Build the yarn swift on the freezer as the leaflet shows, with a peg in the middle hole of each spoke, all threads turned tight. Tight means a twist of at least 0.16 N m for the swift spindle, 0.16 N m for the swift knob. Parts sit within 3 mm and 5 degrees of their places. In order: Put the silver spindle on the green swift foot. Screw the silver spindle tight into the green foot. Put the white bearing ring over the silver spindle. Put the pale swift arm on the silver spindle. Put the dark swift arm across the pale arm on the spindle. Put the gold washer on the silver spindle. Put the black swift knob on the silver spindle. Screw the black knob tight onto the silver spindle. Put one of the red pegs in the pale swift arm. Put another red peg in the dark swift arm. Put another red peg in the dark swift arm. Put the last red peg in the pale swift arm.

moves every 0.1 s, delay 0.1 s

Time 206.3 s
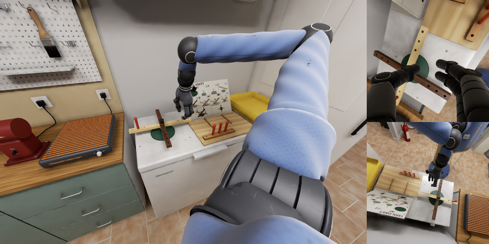C535 R505592412491595530561529427034t500471676i515527678m485528678e619504380 E451535

R526499498498505498500e519501485
R527500498498504498500t500501500i500498500m500499500e521498482
R529501498497504499500t500504499i500496499m500497499e519495479
R530501498497505499500t500501500i500498500m500499500e519486475
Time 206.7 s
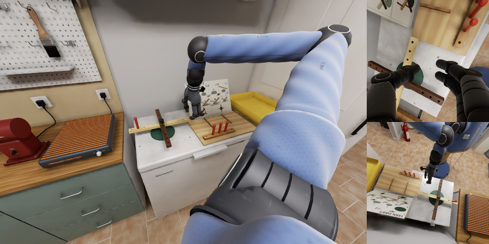C535 R517592412495596527557525422033t500471676i515526678m485528678e628502372 E451535

R531502499496505499500i500501500e516476470
R537504498493506499500t500498501e514464462
R546506499491508499500i500502500e510455455
R550507499489508500500e511469461
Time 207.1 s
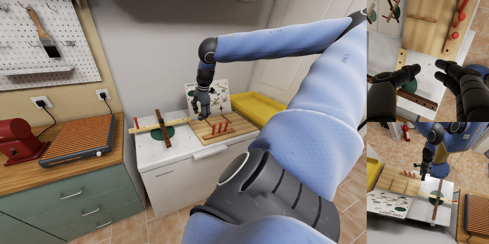C535 R532595412498598519550517415032t500472676i515526678m485527678e633486356 E451535

R550509499487508500500m500501500
R541514500489507500500m500499500
R529518500492505499500
R515516499496502499500m500499500
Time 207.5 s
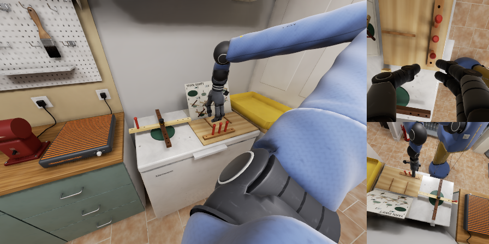C535 R551601412499600502541503409033t500471677i515527678m485527678e637485349 E451535

R504512498
R500506498
R499501498
hold
